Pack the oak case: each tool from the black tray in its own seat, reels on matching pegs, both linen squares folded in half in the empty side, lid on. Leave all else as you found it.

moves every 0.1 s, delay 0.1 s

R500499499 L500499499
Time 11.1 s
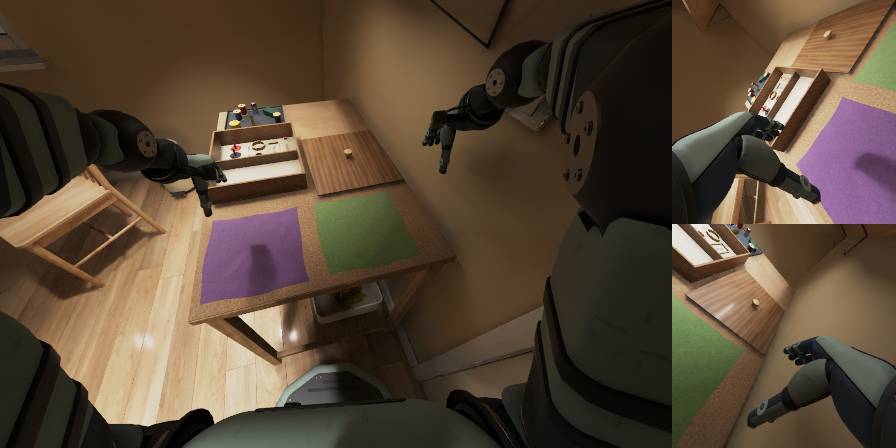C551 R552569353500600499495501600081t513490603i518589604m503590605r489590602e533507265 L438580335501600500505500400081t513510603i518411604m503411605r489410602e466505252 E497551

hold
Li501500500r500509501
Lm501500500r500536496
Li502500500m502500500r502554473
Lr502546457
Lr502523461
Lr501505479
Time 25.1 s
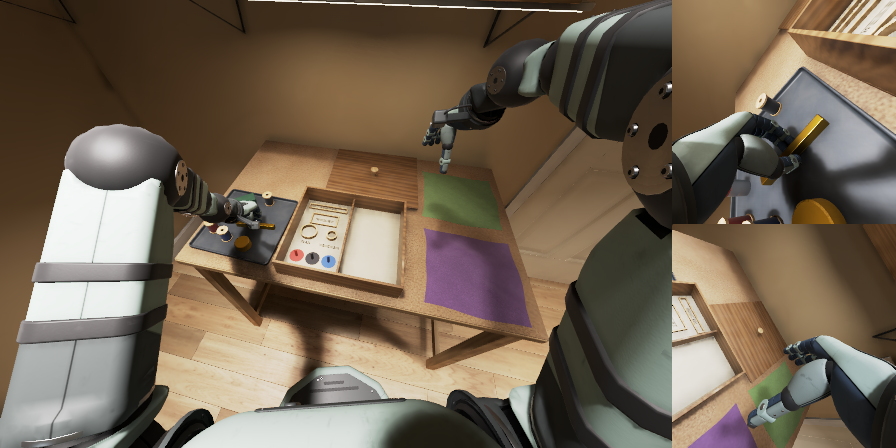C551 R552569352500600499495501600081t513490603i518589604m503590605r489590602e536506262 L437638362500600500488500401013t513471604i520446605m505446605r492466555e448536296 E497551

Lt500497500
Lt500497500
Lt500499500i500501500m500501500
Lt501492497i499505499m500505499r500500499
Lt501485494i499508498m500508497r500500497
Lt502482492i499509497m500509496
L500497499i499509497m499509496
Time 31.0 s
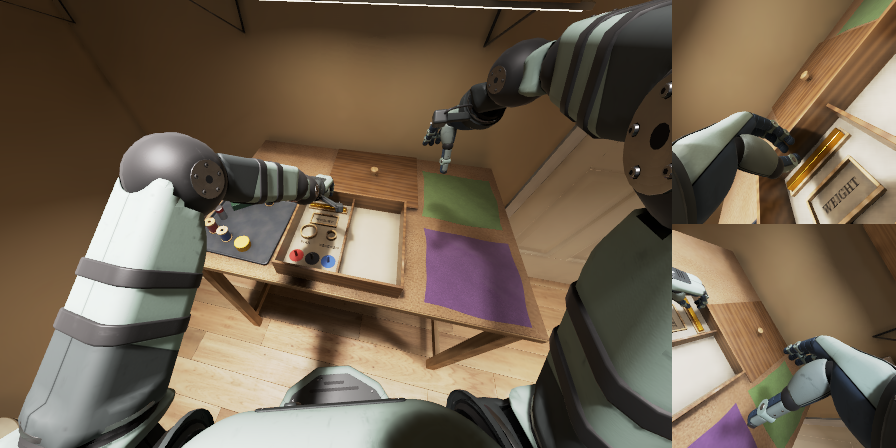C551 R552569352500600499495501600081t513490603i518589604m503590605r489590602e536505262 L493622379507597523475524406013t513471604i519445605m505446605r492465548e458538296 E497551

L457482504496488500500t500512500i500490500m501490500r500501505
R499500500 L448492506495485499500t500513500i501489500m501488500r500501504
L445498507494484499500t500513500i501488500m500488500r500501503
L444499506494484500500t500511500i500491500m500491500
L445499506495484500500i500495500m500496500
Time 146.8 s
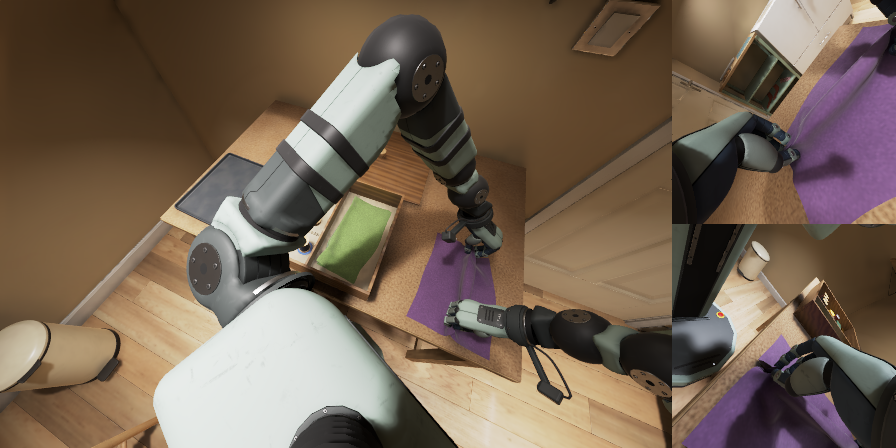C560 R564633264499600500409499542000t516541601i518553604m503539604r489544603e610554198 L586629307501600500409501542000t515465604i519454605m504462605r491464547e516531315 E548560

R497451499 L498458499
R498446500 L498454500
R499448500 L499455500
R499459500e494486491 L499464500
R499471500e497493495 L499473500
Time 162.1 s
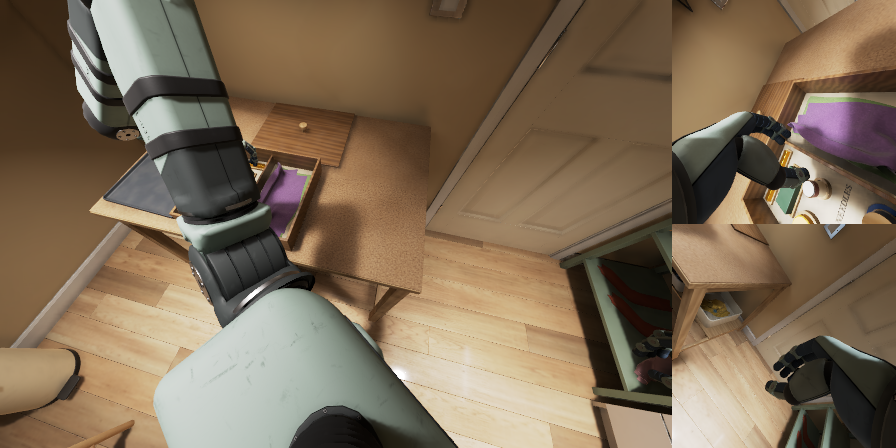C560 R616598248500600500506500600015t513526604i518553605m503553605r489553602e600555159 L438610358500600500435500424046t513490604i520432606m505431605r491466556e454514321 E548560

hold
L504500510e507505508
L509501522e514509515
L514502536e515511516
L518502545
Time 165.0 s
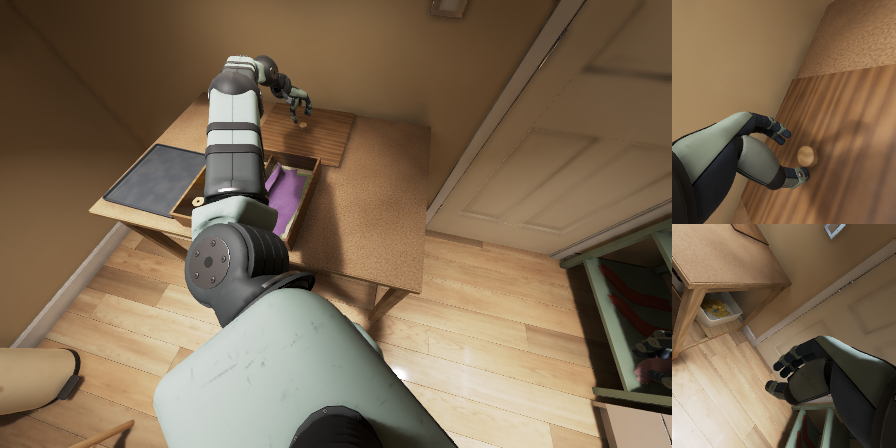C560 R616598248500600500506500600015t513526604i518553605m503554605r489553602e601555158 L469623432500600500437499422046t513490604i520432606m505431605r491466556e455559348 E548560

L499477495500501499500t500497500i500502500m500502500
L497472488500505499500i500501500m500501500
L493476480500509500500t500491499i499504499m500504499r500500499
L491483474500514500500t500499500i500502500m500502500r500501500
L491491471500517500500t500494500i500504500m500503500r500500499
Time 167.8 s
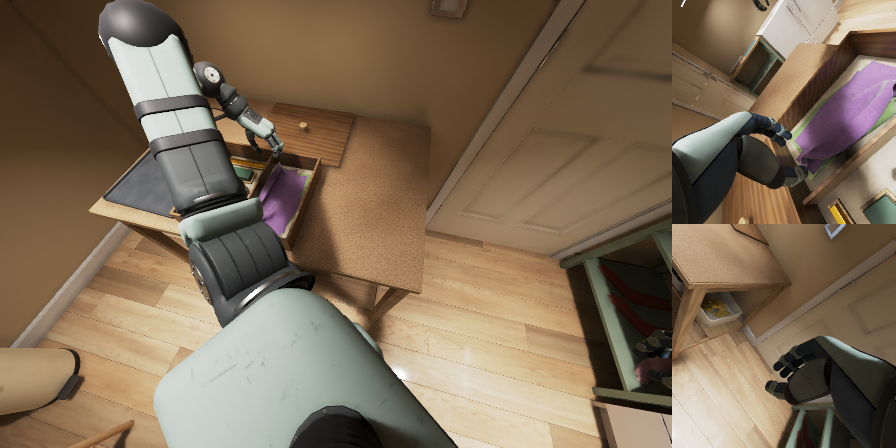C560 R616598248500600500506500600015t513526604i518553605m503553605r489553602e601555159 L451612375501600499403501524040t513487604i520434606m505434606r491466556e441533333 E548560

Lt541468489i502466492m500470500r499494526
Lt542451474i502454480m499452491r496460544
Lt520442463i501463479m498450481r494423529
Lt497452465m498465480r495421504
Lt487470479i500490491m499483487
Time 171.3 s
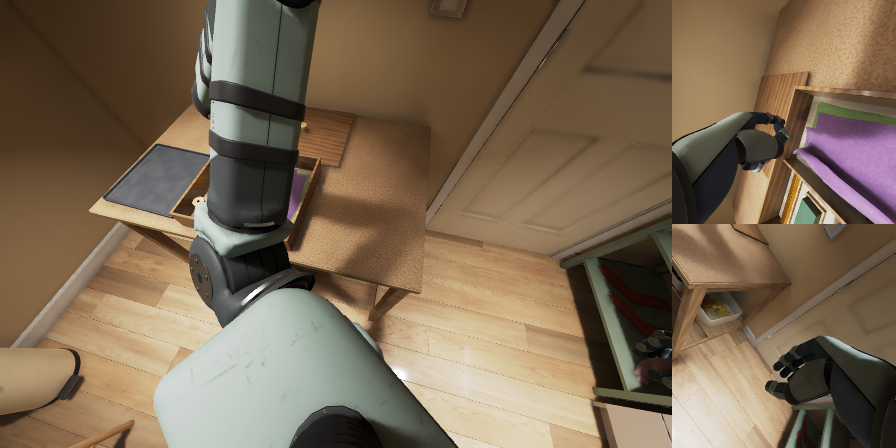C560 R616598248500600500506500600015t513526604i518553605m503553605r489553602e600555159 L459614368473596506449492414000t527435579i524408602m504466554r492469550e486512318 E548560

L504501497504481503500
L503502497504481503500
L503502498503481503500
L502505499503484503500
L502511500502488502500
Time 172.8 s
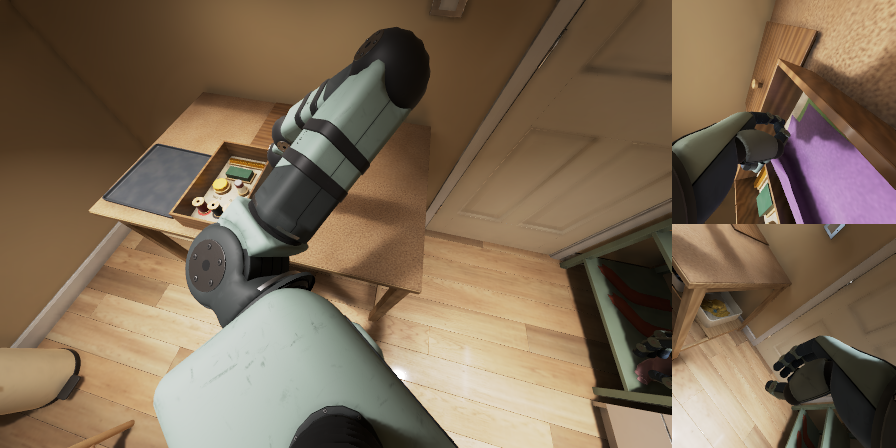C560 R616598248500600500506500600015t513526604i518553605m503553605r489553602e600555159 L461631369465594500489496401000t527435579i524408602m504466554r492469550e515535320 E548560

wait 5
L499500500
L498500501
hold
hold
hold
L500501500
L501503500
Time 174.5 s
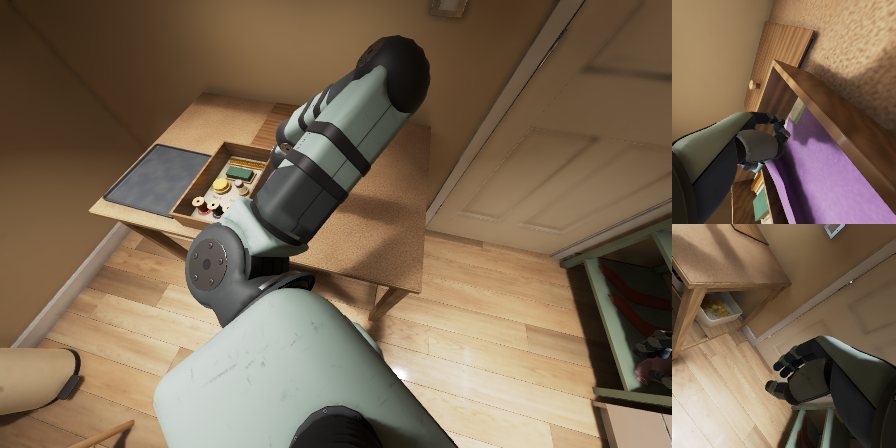C560 R616598248500600500506500600015t513526604i518553605m503553605r489553602e600555159 L462634370466594501490497401000t527435579i524408602m504466554r492469550e516538321 E548560

L499504500
L499504500
L499504500
L499504500
L499504499
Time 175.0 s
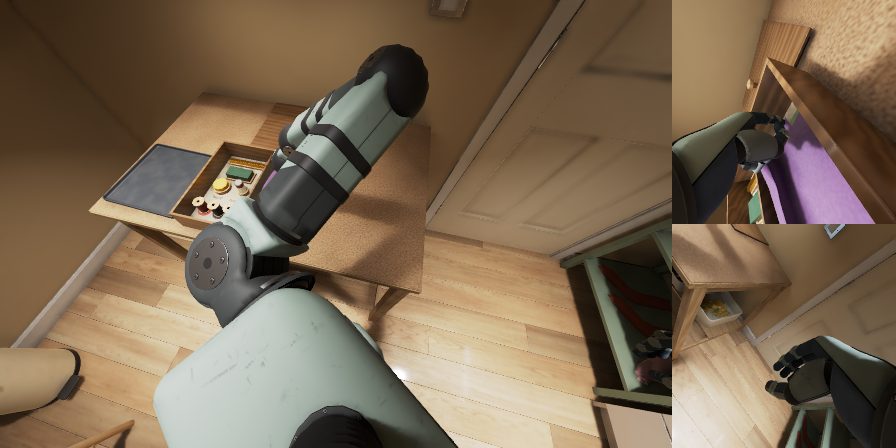C560 R616598248500600500506500600015t513526604i518553605m503554605r489553602e600555159 L463636370466594501490497401000t527435579i524408602m504466554r492469550e517540322 E548560

L499503499
L499501500
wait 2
Li500500499
L502500499499500499500
L504500499499500497500
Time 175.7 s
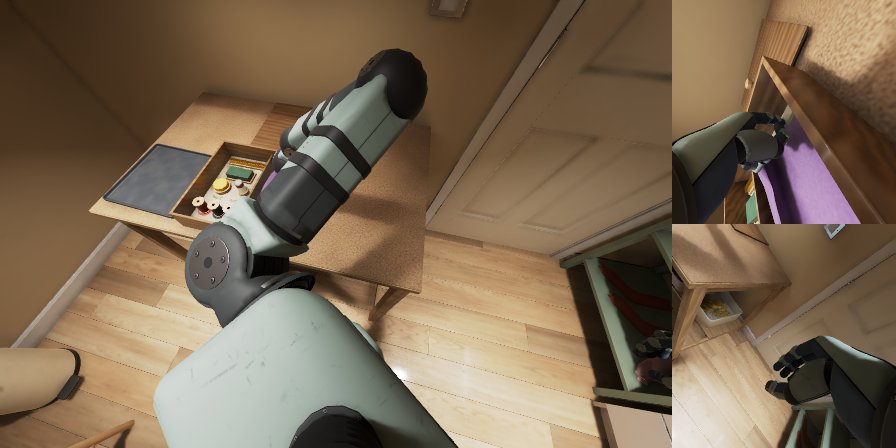C560 R616598248500600500506500600015t513526604i518553605m503554605r489553602e600555159 L463637370466594501490497401000t527435579i524408602m504466554r492469550e517541323 E548560

L505500500499500496500
L505501500499500496500
L506501499499500496500
L506500499499500496500i500501501
hold
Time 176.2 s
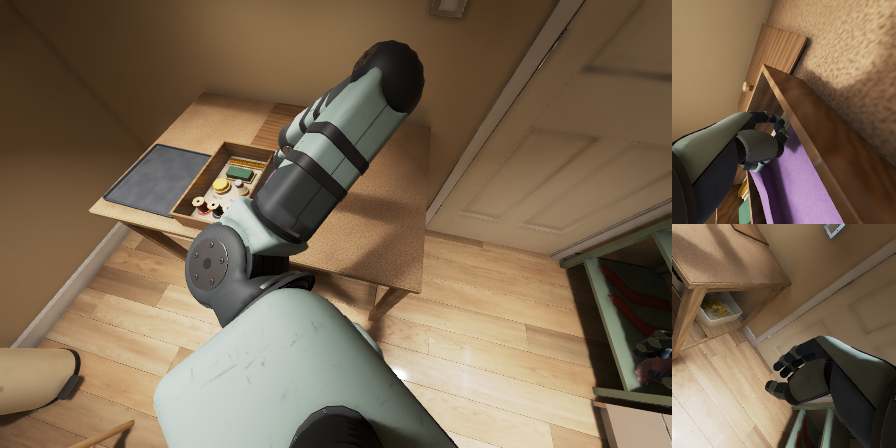C560 R616598248500600500506500600015t513526604i518553605m503553605r489553602e600555159 L466638370471596499490496401000t527435579i524407601m504466554r492469550e515539323 E548560

L500501500
hold
hold
L498494499i501500500
L497488499500501501500
L493487499500501502500
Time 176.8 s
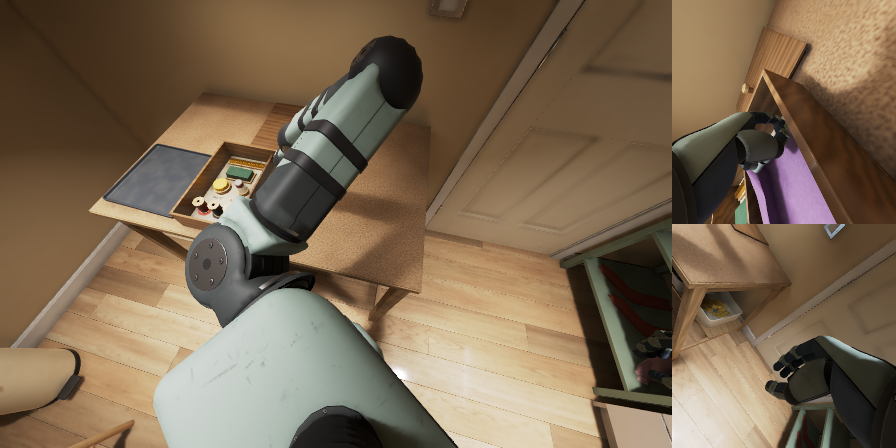C560 R616598248500600500506500600015t513526604i518553605m503553605r489553602e600555159 L467636369473596499490496401000t527435579i524408602m504466554r492469550e514536322 E548560

L489490499500500504500
L487493500500500505500
L487495501501500505500
L490498501
hold
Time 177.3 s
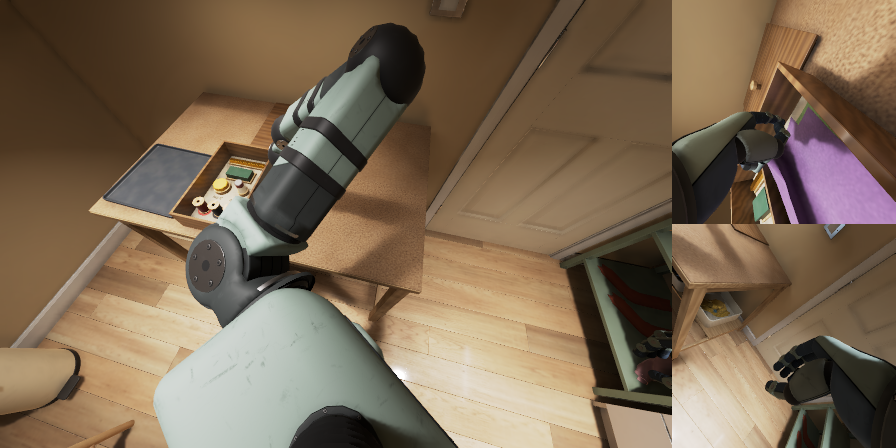C560 R616598248500600500506500600015t513526604i518553605m503554605r489553602e600555159 L462632370467594500489496401000t527435579i524408602m504466554r492469550e514535321 E548560

hold
hold
hold
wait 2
L499490498500502498500
L498480496499505495500
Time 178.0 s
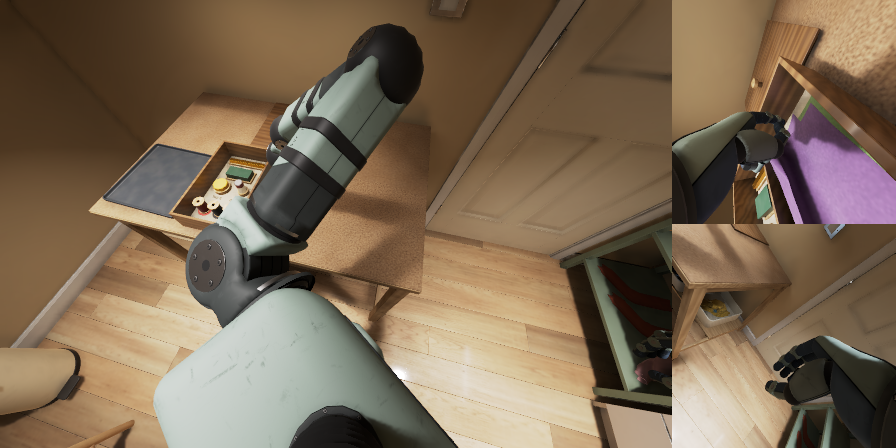C560 R616598248500600500506500600015t513526604i518553605m503553605r489553602e600555158 L461630370467594500488496401000t527435579i524408602m504466554r492469550e512533321 E548560

L496476496499508494500
L495478497498511494500
L496485499497514495500
L498492500497517496500
L498495501498518497500
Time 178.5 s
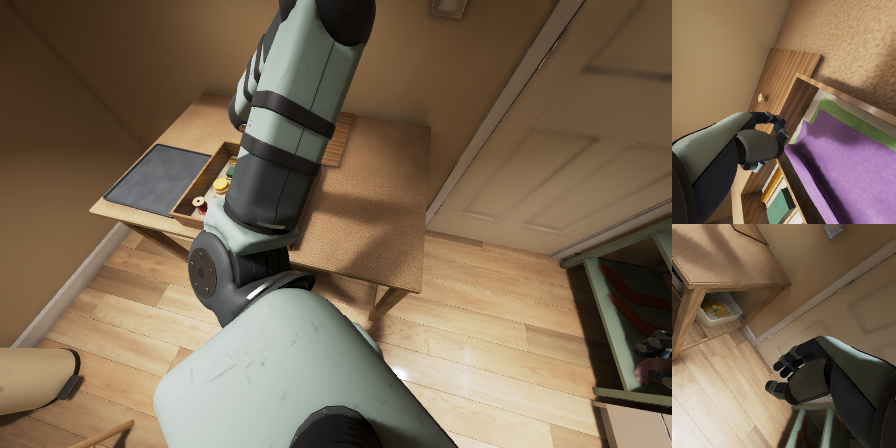C560 R616598248500600500506500600015t513526604i518553605m503553605r489553602e600555159 L460621369475597502470495405000t527435579i524408602m504466554r492469550e498520322 E548560

L497494501498519498500e471493506
L497494501498518498500
L497495501498518498500
L497495501497518497500
L497495501497519497500
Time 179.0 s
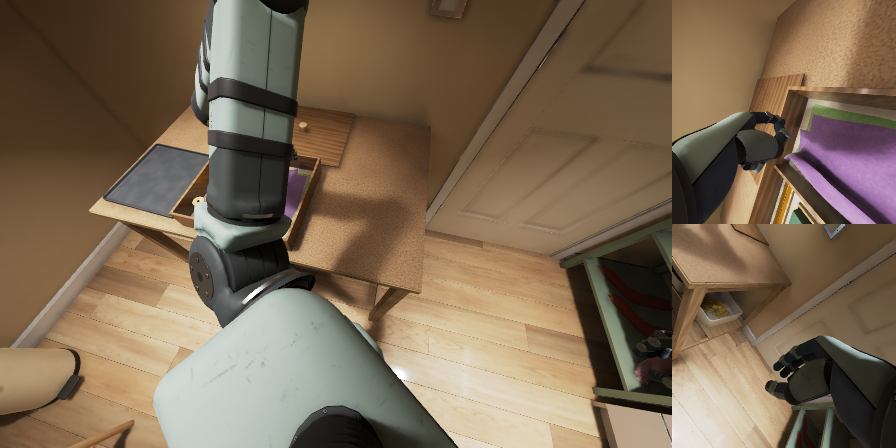C560 R616598248500600500506500600015t513526604i518553605m503554605r489553602e600555159 L459619370480598506440493420000t527435579i524408602m504466554r492469550e482516324 E548560

L497496501497519498500
L497496502498518498500
L497496503498518497500
L496497502497518497500
L496497502497518498500
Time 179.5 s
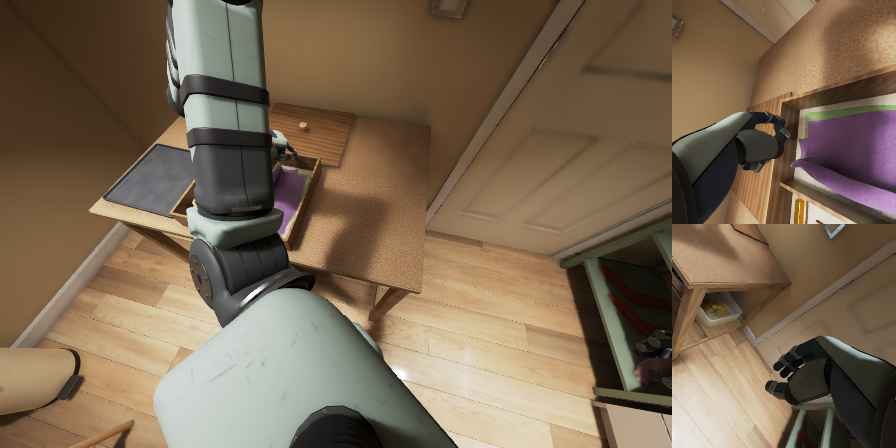C560 R616598248500600500506500600015t513526604i518553605m503554605r489553602e600555159 L458617371487599507417493445000t527435579i524408602m504466554r492469550e470517327 E548560

L496497503498518498500
L497498503498518498500
L497498503498518498500
L497498503497518497500
L496499503497518497500
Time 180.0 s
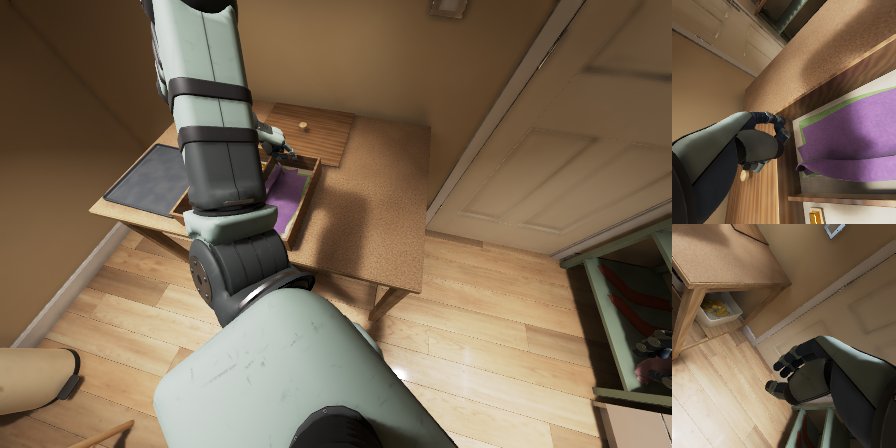C560 R616598248500600500506500600015t513526604i518553605m503554605r489553602e601555159 L457616372493600506403494476000t527435579i524408602m504466554r492469550e461521330 E548560

L496499503498519498500
L497499504498519498500
L497499504497518498500
L496500503497518498500e477514504
L496500503498516498500
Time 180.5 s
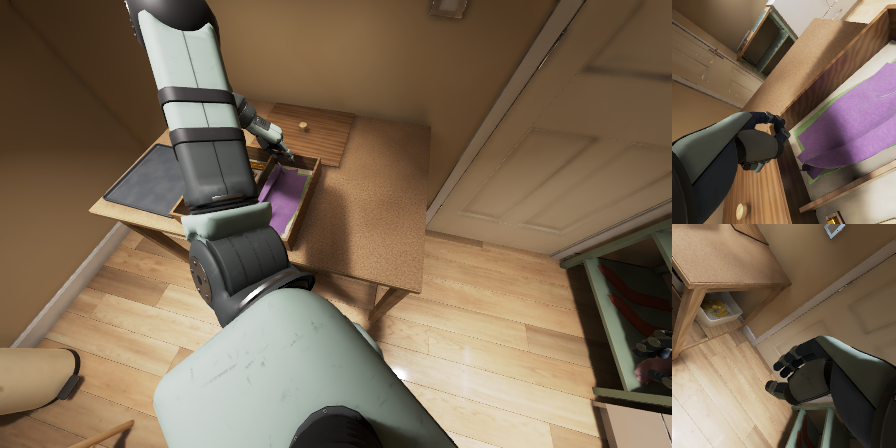C560 R616598248500600500506500600015t513526604i518553605m503553605r489553602e601555159 L455616375498600501401498513000t527435579i524408602m504466554r492469550e449529334 E548560

L497499502499512498500
L499499501499506499500
hold
hold
hold
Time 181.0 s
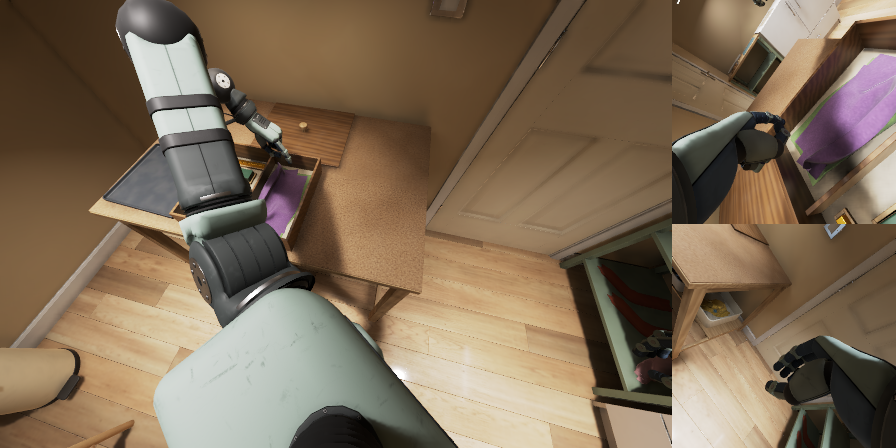C560 R616598248500600500506500600015t513526604i518553605m503554605r489553602e601555159 L455616376500600500403500524000t527435579i524408602m504466554r492469550e445533335 E548560

hold
hold
L500499498
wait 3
Lt500501502i499500500
Lt499512513i498501501m500502510
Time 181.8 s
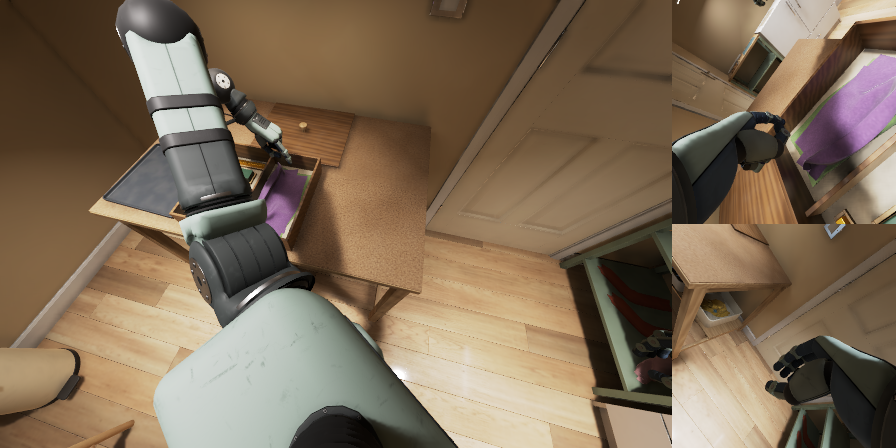C560 R616598248500600500506500600015t513526604i518553605m503554605r489553602e601555159 L455616375500600500403500524000t527435579i524408602m504466554r492469550e446532335 E548560

Lt495533524i497502502m500491534r500499502
Lt490564524i497503502m500465548r500499503
Lt489563513i497503501m501445540r500499504
Lt490542503i498502501m501451520r500499504
Lt493524496r500498503
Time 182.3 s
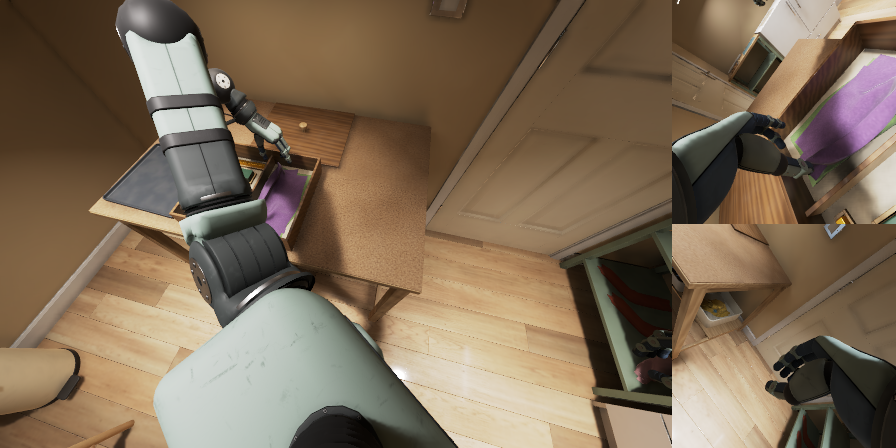C560 R616598248500600500506500600015t513526604i518553605m503554605r489553602e601555159 L455616375500600500403500524062t518495607i520411604m505430605r492468553e446532335 E548560

Lm500489499
Lr500499501
hold
L500501499500500499500t500494501i500503501m500504500
L499504499500500497500t500490501i500506501m500508500
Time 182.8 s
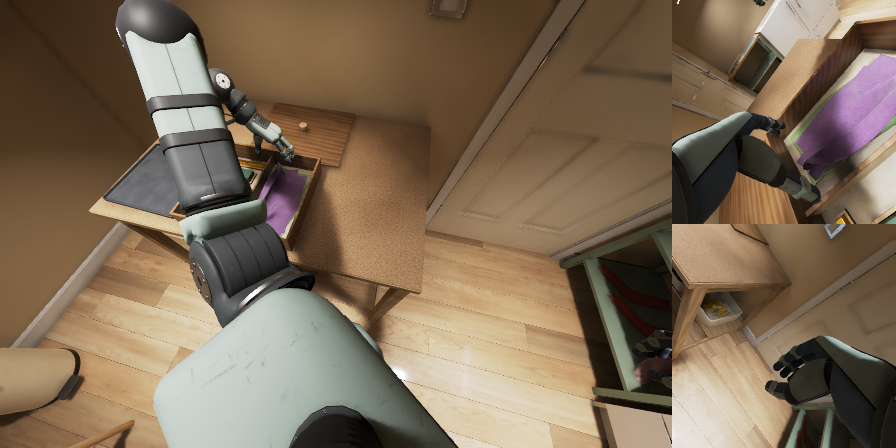C560 R616598248500600500506500600015t513526604i518553605m503554605r489553602e601555159 L455616375501600500403501524081t513509604i520411605m505411605r492466555e445533335 E548560

L498506499499501495500t500488501i500509501m500511500
L497507499499501495500t500489500i500511500m500511500
L497507499499500495500t500489500i500511500m500511500
L498506499499500495500t500489500i500511500m500511500
L498506499499500495500t500493500i500510500m500512500
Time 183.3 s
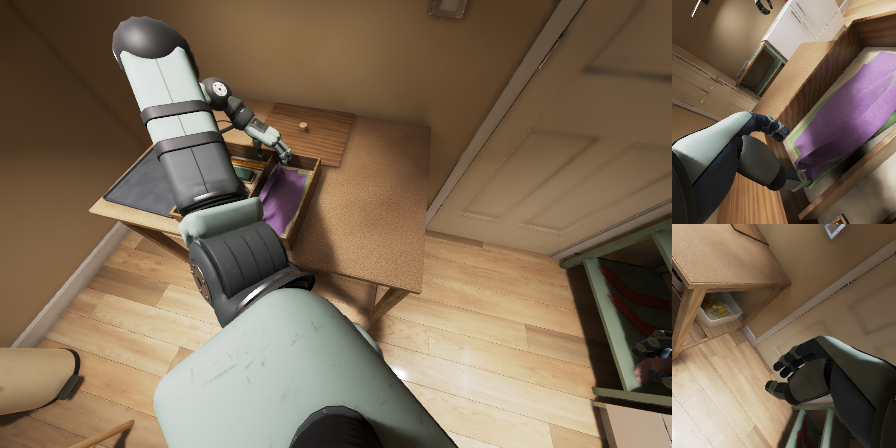C560 R616598248500600500506500600015t513526604i518553605m503554605r489553602e601555159 L454619375509600498403509524055t513493605i520426606m505426605r492466555e440537336 E548560

L498507499499500496500t500494500i500510500m500505500
L498505500499500497500t500496500i500504500m500505500
L499502500i500504500m500503500
L500503499t500501500i500501500m500501500
L501508498t500495499i500505499m500502499r500500499
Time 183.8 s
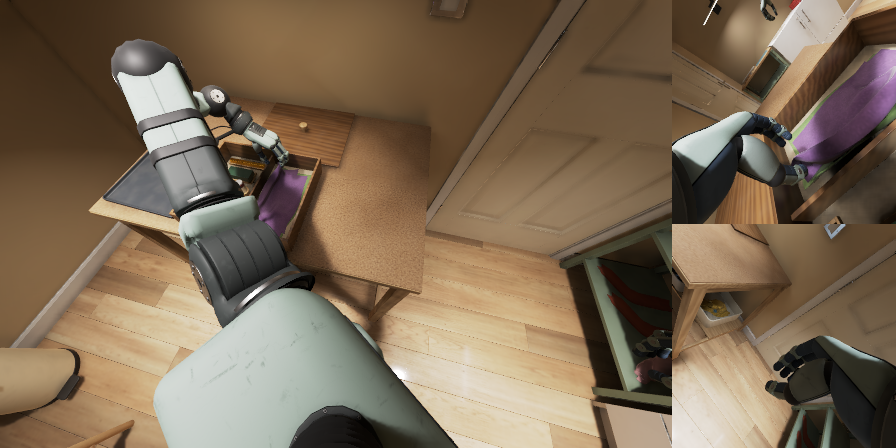C560 R616598248500600500506500600015t513526604i518553605m503554605r489553602e601555159 L454622375514599497404514524037t513486605i520436606m505436605r492466555e435543336 E548560

L501513498t500499500i500501500m500501500r500501500
L500514499t500497500i500502500r500501500
L500514499t499500500i500499500r500500501
L500513499
L500510498i500499500
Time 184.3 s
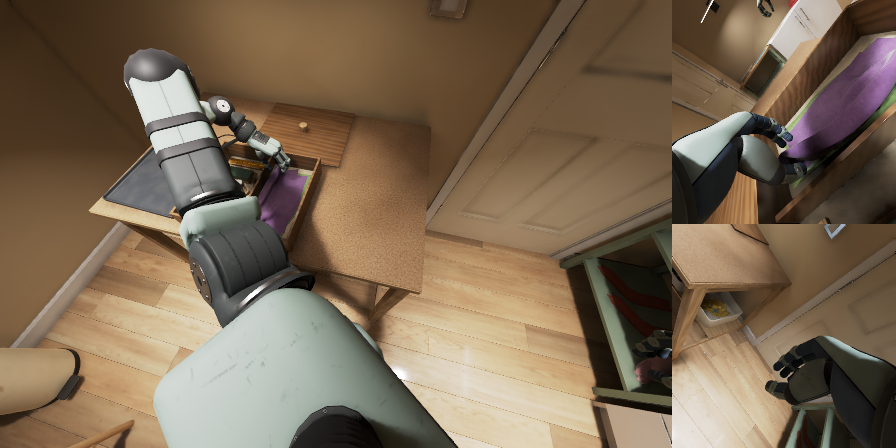C560 R616598248500600500506500600015t513526604i518553605m503554605r489553602e601555159 L454629375514599496404514524033t513484604i520438605m505437605r492467556e435547337 E548560

hold
L500500499
hold
Lt500497500i500504500m500503500
Lt500495500i500505500m500504500
Li500505500m500505500
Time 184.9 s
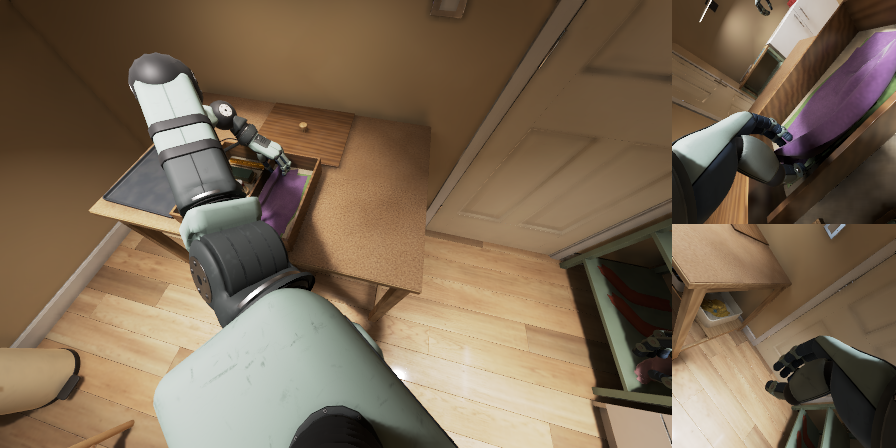C560 R616598248500600500506500600015t513526604i518553605m503554605r489553602e601555159 L454631375514599497404514524031t512483604i520439605m505439605r492466556e435548338 E548560

Lt500496500i500505500m500505500
Lt500496500i500505500m500505500
Li500505500m500505500
Lt500496500i500505500m500505500
Lt500496500i500505500m500505500
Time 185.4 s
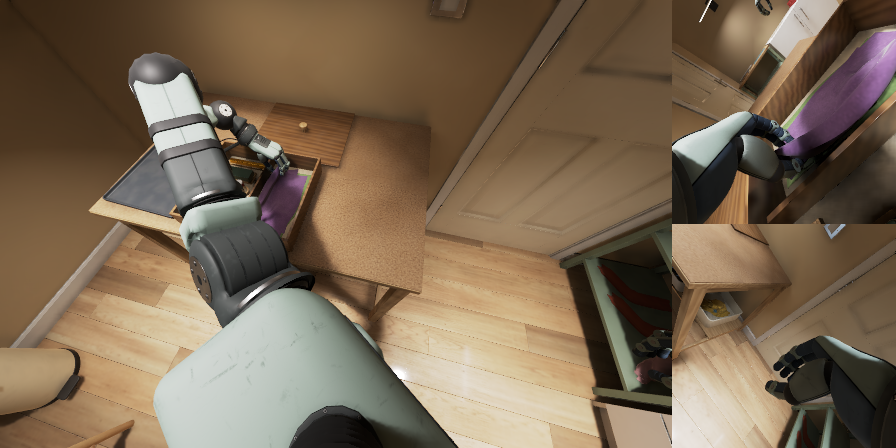C560 R616598248500600500506500600015t513526604i518553605m503554605r489553602e601555159 L454631375514599497404514524018t512477604i520447605m505446605r492466556e435548338 E548560

Lt500496500i500506500m500505500
Lt500496500i500506500m500505500
Lt500496500i500506500m500505500
Lt500496500i500506500m500505500
Lt500496500i500506499m500505500
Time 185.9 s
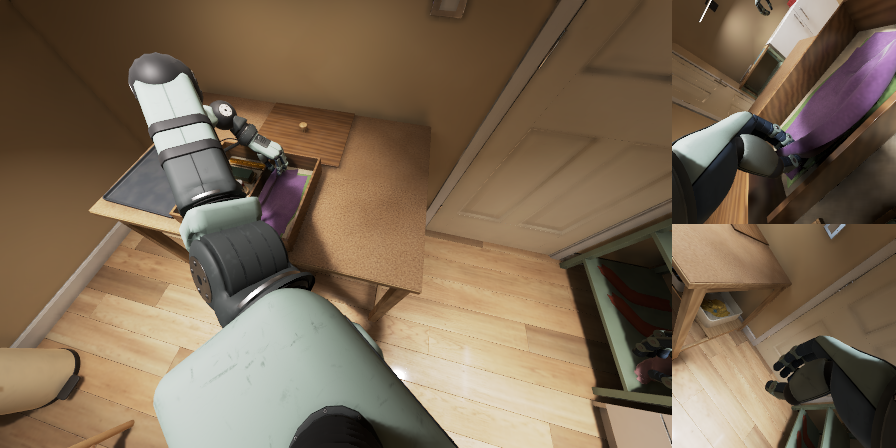C560 R616598248500600500506500600015t513526604i518553605m503554605r489553602e601555159 L454631375514599497404514524005t513471604i520455606m505453605r492466556e435548338 E548560

Lt500496500i500506498m500505500
Lt500495500m500505500
Lt500494500m500506500
Lt500493499i499503499
Lt501492498i498502500m500504498r500500499
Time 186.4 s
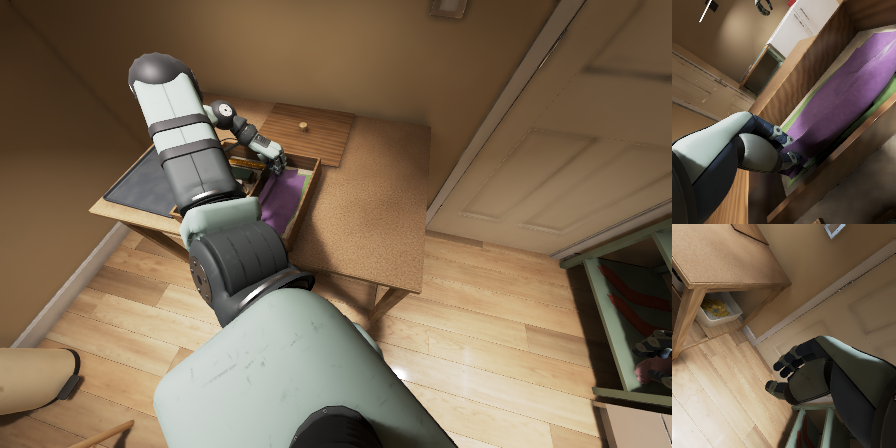C560 R616598248500600500506500600015t513526604i518553605m503553605r489553602e601555159 L454631375514599497404514524000t512470606i521459605m505458607r492466556e435548338 E548560

Lt501484495i497506498m499508495r500500498
Lt502478491i496509496m498511493r500500497
L501498498t502477491i497510496
L501494497r500500498
L502490497t502477491r500500498
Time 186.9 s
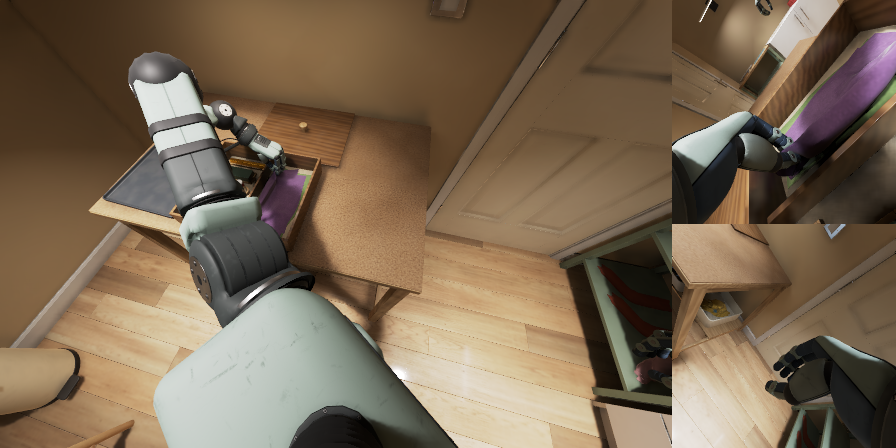C560 R616598248500600500506500600015t513526604i518553605m503554605r489553602e601555159 L455631375514599497404514524000t513469606i521459605m507458607r492466553e435548338 E548560

L503489496m497512494r500500498
L505488495r500500498
L505489494r500500498
L504491495r500500498
Lr500500498
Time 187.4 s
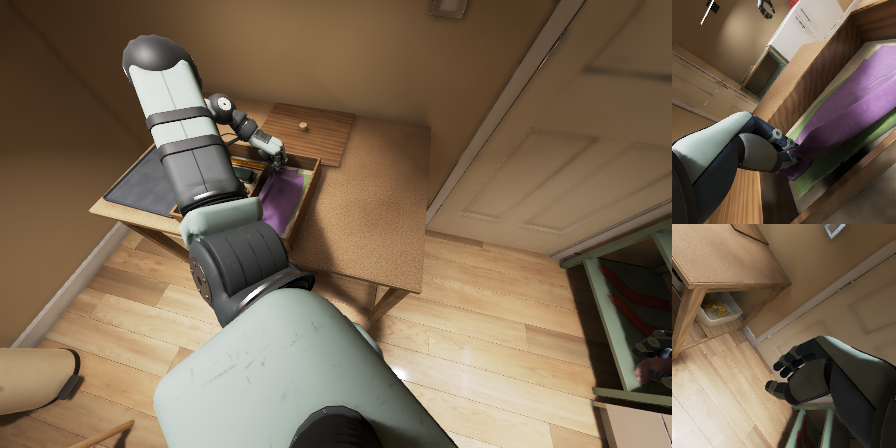C560 R616598248500600500506500600015t513526604i518553605m503554605r489553602e601555159 L457625373514599497404514524000t512469606i521462604m504459607r492466550e438542337 E548560

Lr500499498
hold
hold
Lr500499499
hold
hold
Lr500499499
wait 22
L504494495501500501500
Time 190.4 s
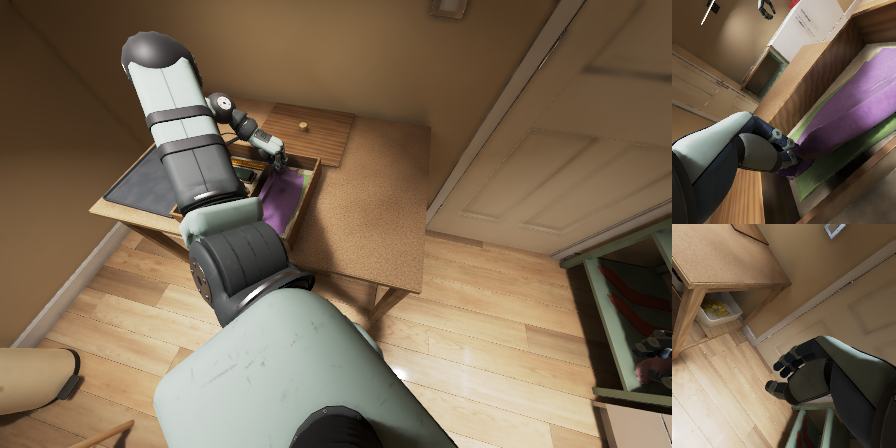C560 R616598248500600500506500600015t513526604i518553605m503554605r489553602e601555159 L457625373514599497404514524000t512469606i521462604m504460607r492464546e439542337 E548560

L508488492501500502500e512480495
L510484490501500503500e513475492
L510484489501500503500e515477492
L510485489501500503500e519479493
L510486489500500503500e520480493
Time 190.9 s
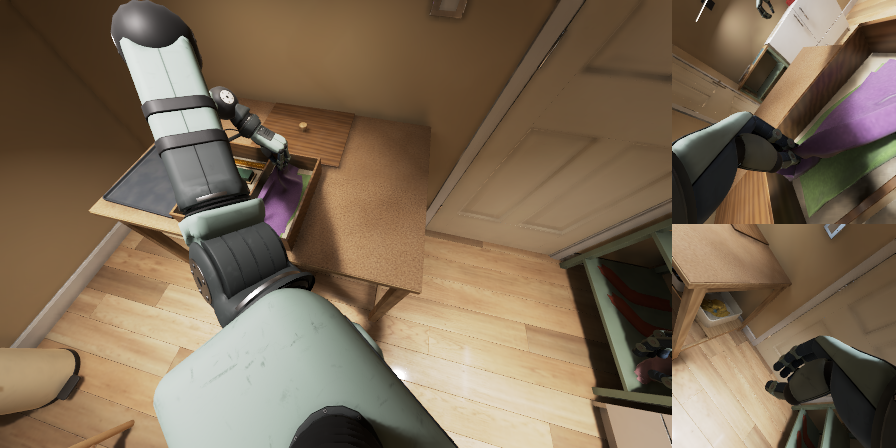C560 R616598248500600500506500600015t513526604i518553605m503554605r489553602e601555159 L460619369510599498404510525000t512469606i521462604m504460607r492464546e444532335 E548560

L510487488500500503500
L511487487501500503500
L511487487501500503500
L510487487501500503500
L509488487500500503500
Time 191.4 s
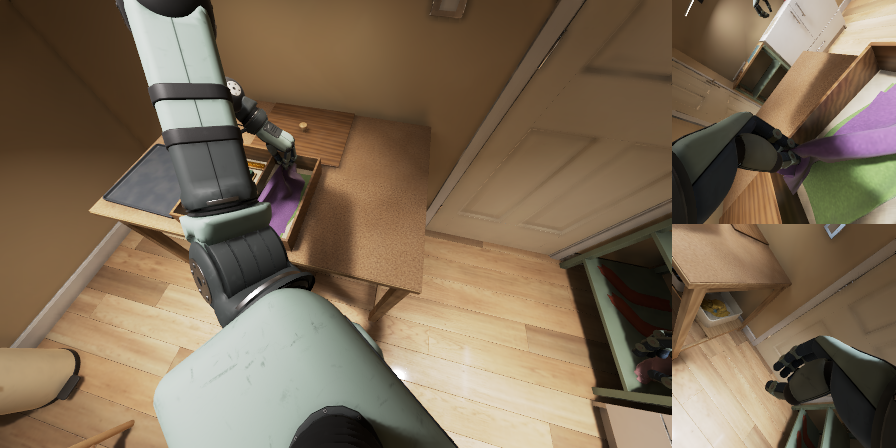C560 R616598248500600500506500600015t513526604i518553605m503554605r489553602e601555159 L466613364504600499403504525000t512469606i521462604m504460607r492464546e455522330 E548560

L508490489500500503500
L505494493
hold
hold
hold
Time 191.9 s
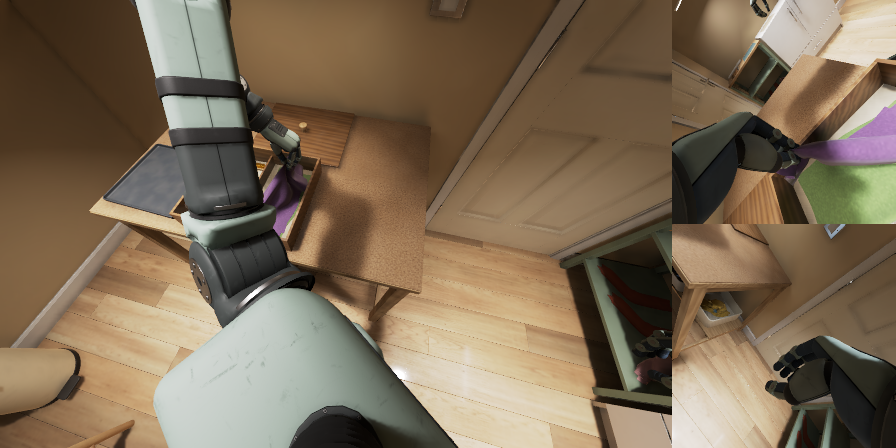C560 R616598248500600500506500600015t513526604i518553605m503554605r489553602e600555159 L469609360500600500403500525000t512469606i521462604m504460607r492464546e461517327 E548560

hold
L500499499
hold
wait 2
L502506501
L504512502
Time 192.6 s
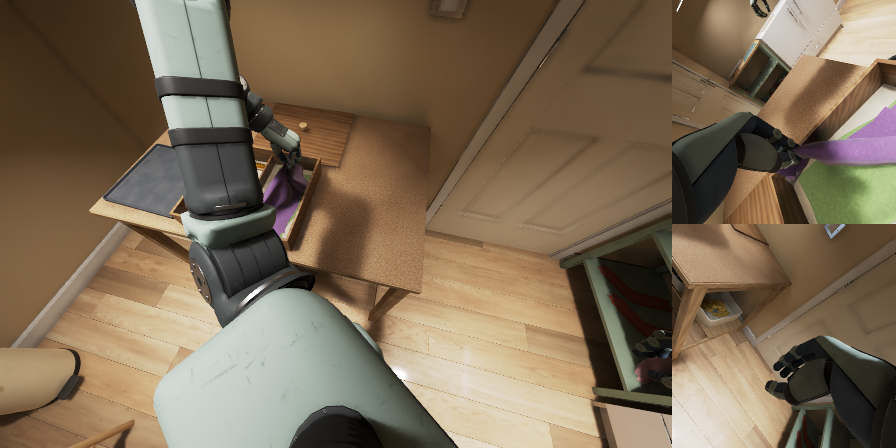C560 R616598248500600500506500600015t513526604i518553605m503553605r489553602e601555159 L470609359501600500403501525000t512469606i521462604m504460607r492464546e461517327 E548560

L505516503
L504516504
L501515506
L497514508
L493512509
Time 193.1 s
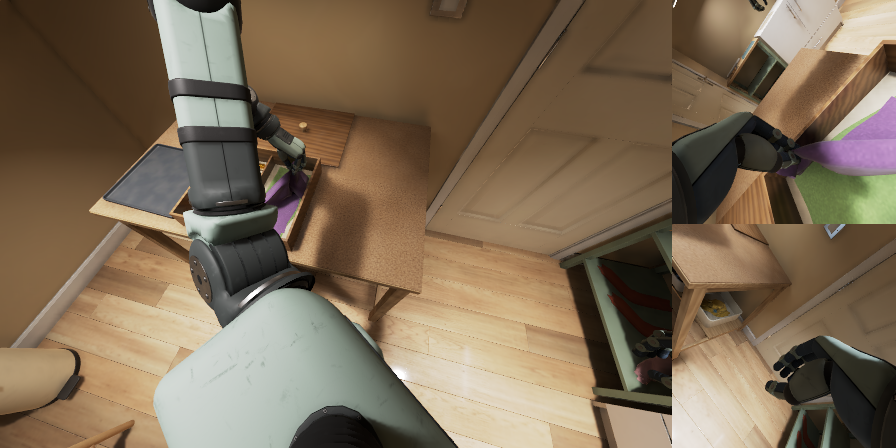C560 R616598248500600500506500600015t513526604i518553605m503554605r489553602e600555159 L471617362501600499403501525000t512469606i521462604m504460607r492464546e461523332 E548560

L490510510
L489508511
L488508510501500500500
L487508510
L487507509
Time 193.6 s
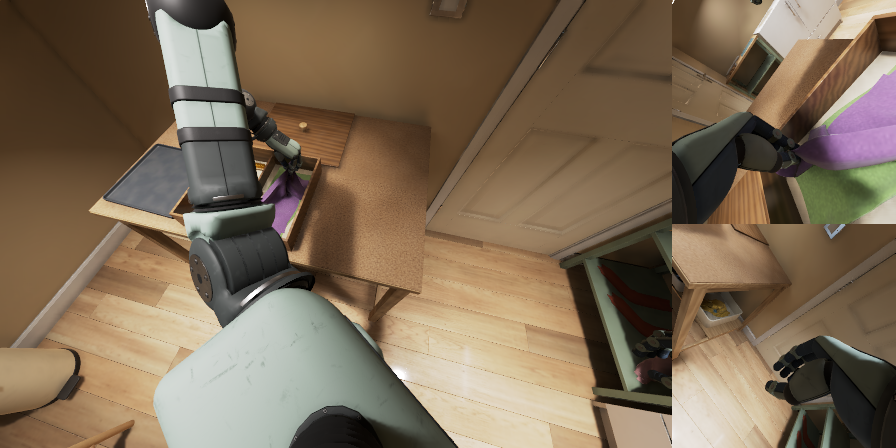C560 R616598248500600500506500600015t513526604i518553605m503554605r489553602e601555159 L467622367501600500403501525000t512469606i521462604m504460607r492464546e457528335 E548560

L486507509
L486508508
L487508507
L488508506
L489508505
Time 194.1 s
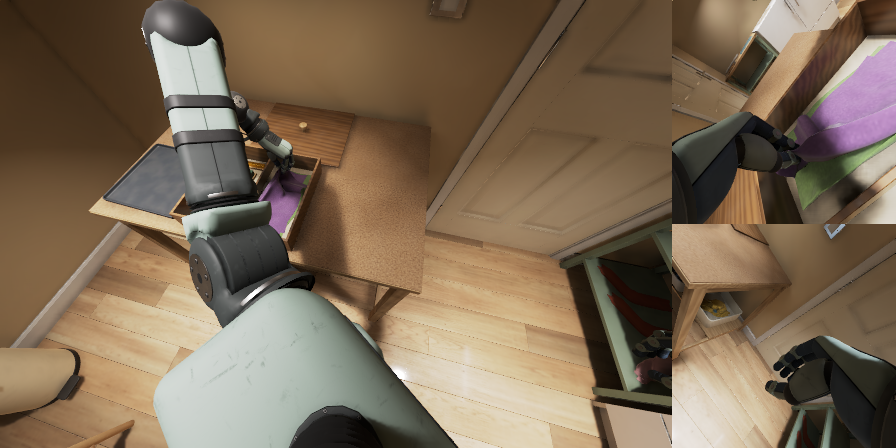C560 R616598248500600500506500600015t513526604i518553605m503554605r489553602e601555159 L460627372501600500403501524000t512469606i521462604m504460607r492464546e450535338 E548560

L488509505
L488509505
L488509505
L489508505
L490507504
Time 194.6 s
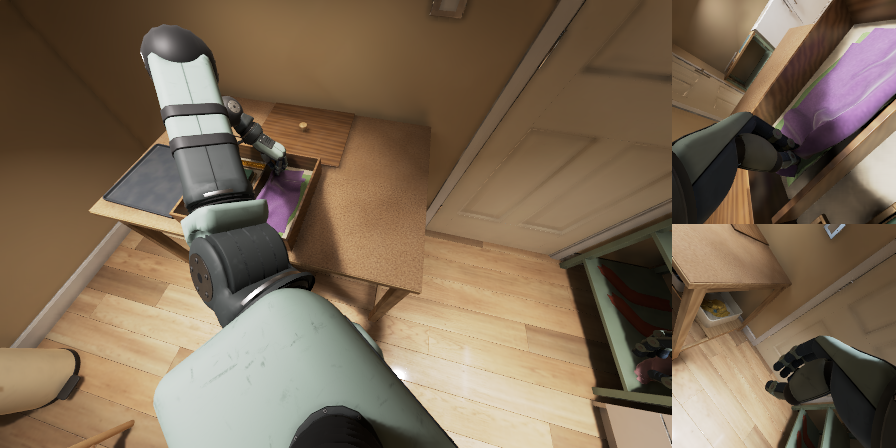C560 R616598248500600500506500600015t513526604i518553605m503554605r489553602e601555159 L453632376501600500403501524000t512469606i521462604m504460607r492464546e443543339 E548560

L494504502
hold
hold
hold
hold
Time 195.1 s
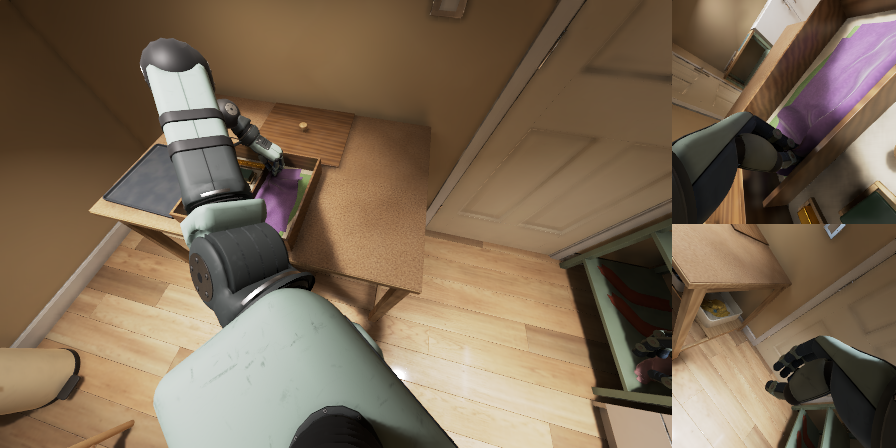C560 R616598248500600500506500600015t513526604i518553605m503553605r489553602e601555159 L451634377501600500403501524000t512469606i521462604m504460607r492464546e441544340 E548560

hold
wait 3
L504493496499500498500
L508487493499500496500
L511483491499500496500
L512483490498500495500
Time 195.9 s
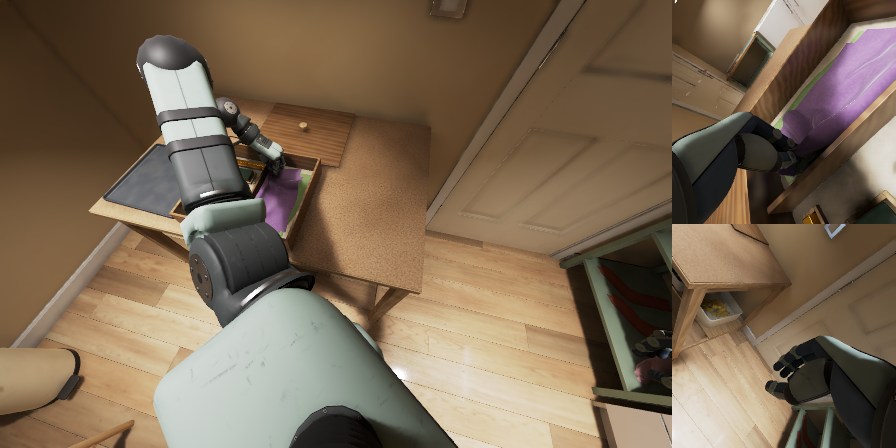C560 R616598248500600500506500600015t513526604i518553605m503554605r489553602e601555158 L453631376504600499403504524000t512469606i521462604m504460607r492464546e441543339 E548560

L513483490498500495500
L513484490499500495500
L513485490499500496500
L514487489499500496500
L515488489499500495500
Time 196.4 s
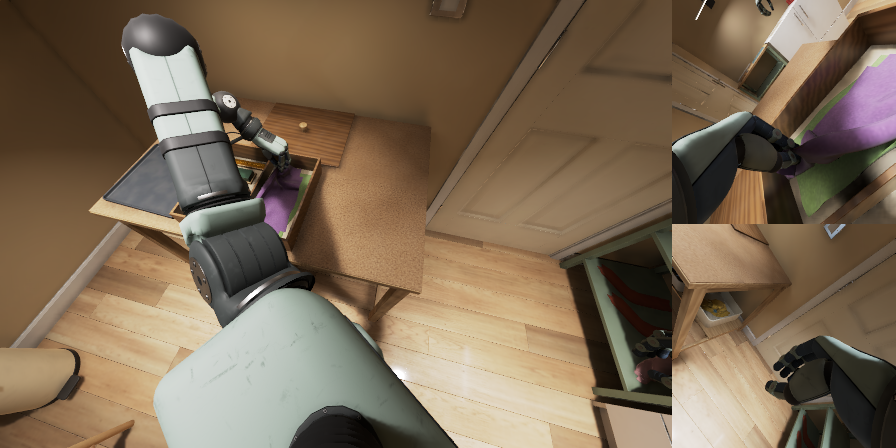C560 R616598248500600500506500600015t513526604i518553605m503554605r489553602e601555159 L460623371512599497404512524000t512469606i521462604m504460607r492464546e443536336 E548560

L516488488499500495500
L516489488499500496500
L515490489499500496500
L512497493498500494500
L508504497498500493500
